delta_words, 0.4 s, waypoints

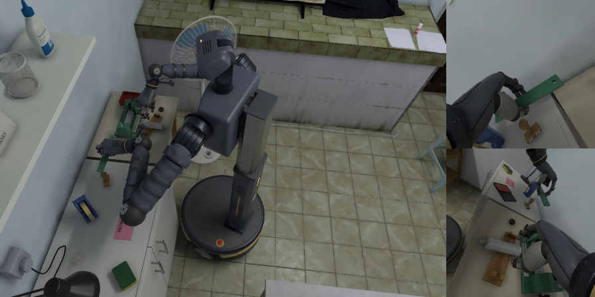R -325 1330 1139, -5 99 -15, -38 -16 -91, 43, tips 15 18 124, 24 76 125, 6 76 125, -10 40 66, -21 39 60. L -472 1265 848, -49 87 5, 86 50 -8, 24, tips 15 -26 125, 24 -65 126, 6 -65 125, -10 -42 57, -22 -41 52. Base. Camera 1418, 3 82 57, 100 -4 0

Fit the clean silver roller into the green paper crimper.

R right 8 down 20 near 15 tipnear 1 ccw 14 tipleft 1 open 1t500500500i500500500m500500500r500500500l500500500 L up 1 close 15t501493498i500503499m500502499r500502504l501501503
